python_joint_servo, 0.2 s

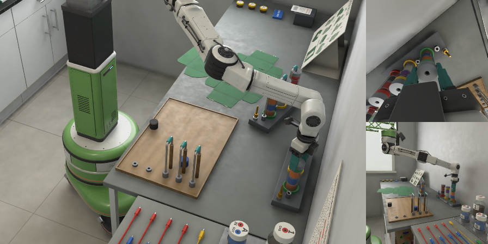R joints 50 79 -99 61 85 -77 35, 926 -289 965, 0 0 -100, -40 -92 0, 48. Torso joints 540. Base. Camera 935 -1534 2121, -26 71 -65, 92 38 6
arm.servo_j([0.876, 1.382, -1.722, 1.057, 1.483, -1.347, 0.617])
arm.gripper.move(0.048)
torso.move(0.540)
base.move(0.000, 0.000, 0.000)

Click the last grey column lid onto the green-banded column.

arm.servo_j([0.882, 1.385, -1.724, 1.069, 1.475, -1.345, 0.634])
arm.gripper.move(0.062)
